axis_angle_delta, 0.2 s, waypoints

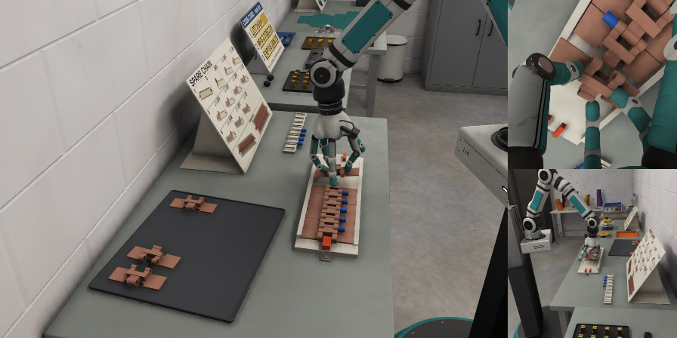R 432 -186 62, -14 11 -98, 79 -58 -18, 41, tips 0 -28 147, 102 -33 138, 17 24 147, -16 23 146, -101 -33 138. Base. Camera 764 912 703, -9 -86 -50, -99 11 -2

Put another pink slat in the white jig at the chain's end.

position: 0.0 0.1 -0.4; rotation: -0.14 0.99 0.00 0.8; gripper: 2.6; thumb: 0.0 0.3 -0.1; index: 0.0 0.0 0.0; middle: -0.2 -0.4 -0.1; ring: 0.0 -0.1 0.0; little: 0.0 0.0 0.0
base: 0.0 0.0 0.0
